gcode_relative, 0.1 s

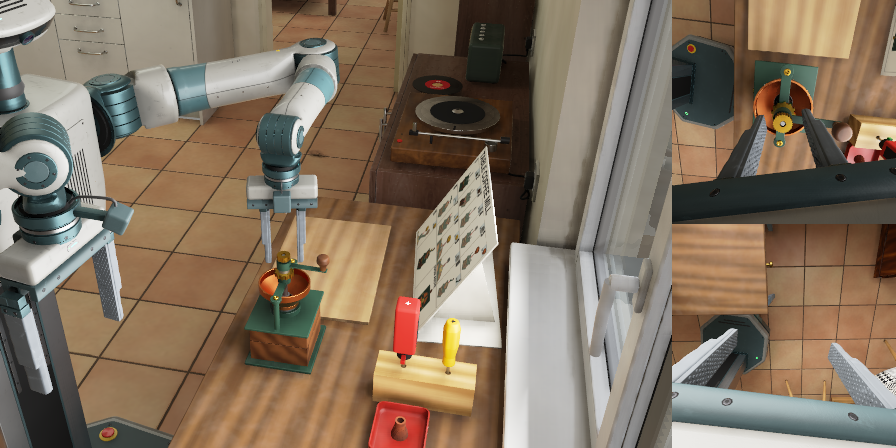R 449 -357 460, 0 0 -100, 0 -100 0, 128. L 461 200 236, 0 0 -100, 91 41 0, 50. Base. Camera 987 -892 1080, -30 79 -54, 93 36 1

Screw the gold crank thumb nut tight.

T1 G91 G1 X-0.3 Y0.0 Z0.1
T2 G91 G1 X-0.1 Y-0.4 Z6.3
